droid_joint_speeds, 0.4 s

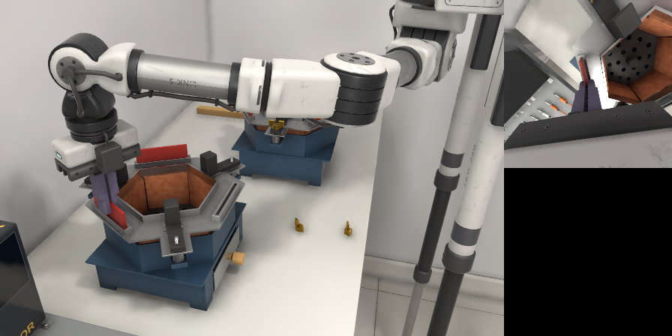R joints -77 94 84 63 88 97 44, 691 461 961, 0 0 -100, -50 -87 0, 3. Torso joints 627. Base. Camera 306 975 1369, 25 -83 -50, -96 -28 0

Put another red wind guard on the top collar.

[0.00, 0.00, 0.01, -0.01, 0.00, 0.00, 0.00, 0.85, 0.000, 0.000, 0.000, 0.000]
